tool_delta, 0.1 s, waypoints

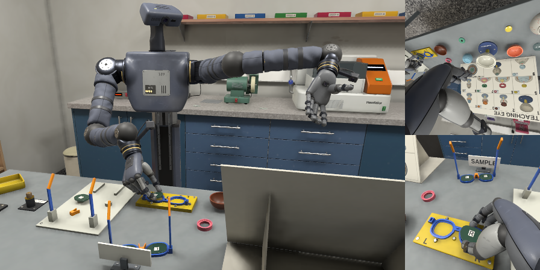R -142 427 784, 61 79 -7, -21 8 -97, 18, tips 15 24 125, 15 68 126, 7 45 62, -10 43 55, -22 42 51. L 369 154 785, -4 15 -99, 47 -87 -15, 96, tips 15 12 123, 21 -106 124, 4 -106 125, -13 -107 122, -28 -104 102. Base. Camera 462, 0 29 96, 100 0 0

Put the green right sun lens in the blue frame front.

R499500500499500500485t500503499i500497499m500500500r500500500l500500500 L499500500 B500500500
